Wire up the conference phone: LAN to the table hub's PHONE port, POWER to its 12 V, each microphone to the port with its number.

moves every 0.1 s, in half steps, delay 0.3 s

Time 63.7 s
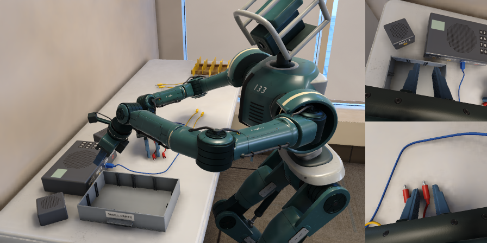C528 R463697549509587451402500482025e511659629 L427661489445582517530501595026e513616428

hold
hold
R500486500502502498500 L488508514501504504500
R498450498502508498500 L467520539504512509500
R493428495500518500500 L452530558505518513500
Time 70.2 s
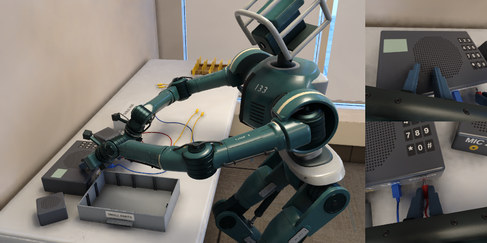C528 R429691545451586512524500597010e491650604 L406683518433560545556501583026e505639453

hold
R484502503
R480502504
R478502504501500504500
R474502505
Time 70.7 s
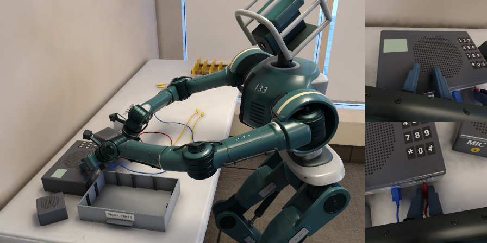C528 R428692545452587512524500597010e491649603 L406683518433560545556501583026e505639453

hold
R484502503
R492502499
R498504498500500502500
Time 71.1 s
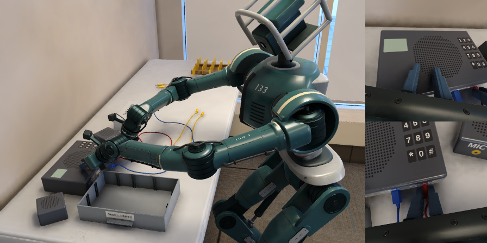C528 R427692545452587512523499597010e491649603 L406683518433560545556501583026e505639453

R500502498500500500500
hold
hold
R500502498500500498515
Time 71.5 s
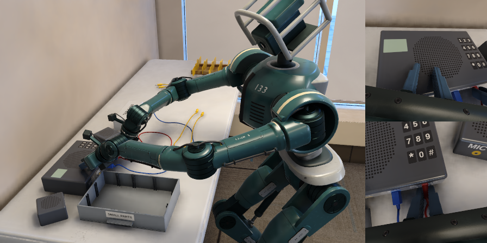C528 R427692545451586512524500597010e491649603 L406683518433560545556501583026e505639453

hold
hold
R496506501500500500500
R500492500 L505538495
R508466497 L506512497
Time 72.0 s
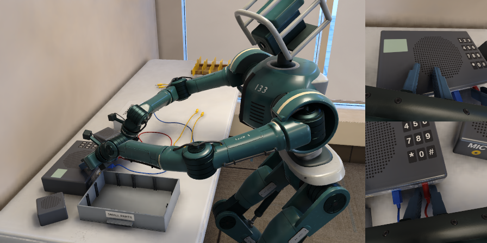C528 R427692545452587512524500597023e491649603 L406683518433560545556501583026e505639453

R513436495500498500500 L502482500
R522414496500494500500 L498448502
R526410499500486500500 L498414502
R525426502500474498500 L502400500
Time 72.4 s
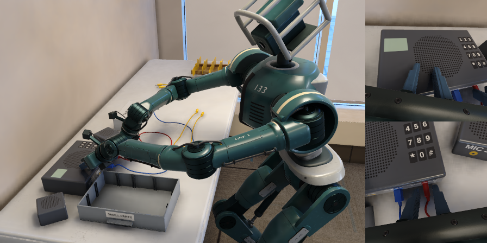C528 R428686545451587512523500597025e490647604 L407683518435563543556501583026e505637453

R519444505500466498505 L500418500
R516454507500464500500 L500462502
R516462507500464500500 L500492502
R518468509500464498500
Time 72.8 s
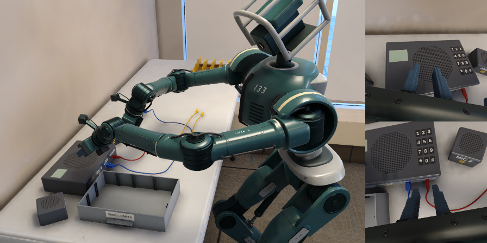C528 R433670544450587506512500599025e490641608 L406667518436564543556501583026e504629452

R520472510500464498500
R525478512500464498500
R527484513500464500500
R530490517500464500500
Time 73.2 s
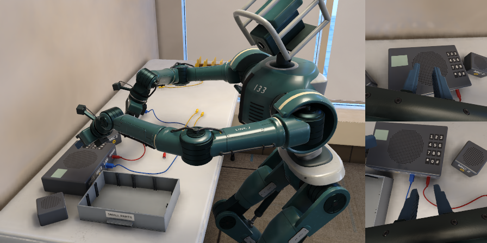C528 R438660546451587490481500598030e494636618 L406662518436564543556501583026e504627452

R532494518500464498500 L500502500
R534498520500464498500
R534502520500464500500
R536506520500464498500
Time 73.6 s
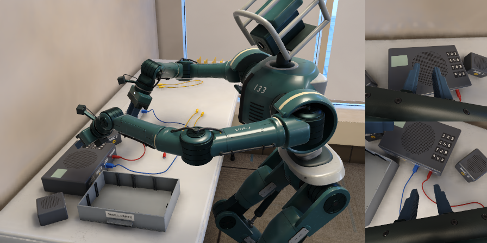C528 R444657550455587477454500589030e499636627 L406662518436564543556501583026e504627452

R534510518500464498500
R532516517500462500500
R529520515500462500500
R527524515500464498500
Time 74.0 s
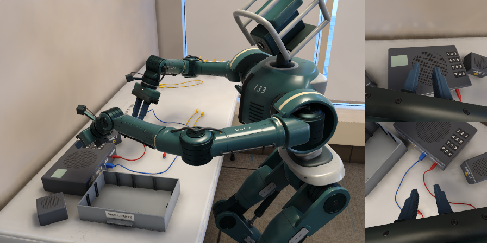C528 R452657554464587466432500573030e506636635 L406662518436564543556501583026e504627452

R525528514500464498500
R523534512500464498500
R522540510500464498500
R522542510500464500500
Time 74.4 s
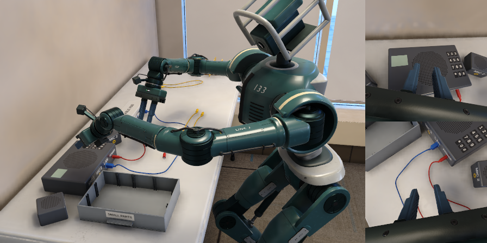C528 R458661557473587458416500554030e511637640 L406662518436564543556501583026e504627452

R520542509498462500500
R520542510500462498500
R520544510500464500500
R520544510500464500500
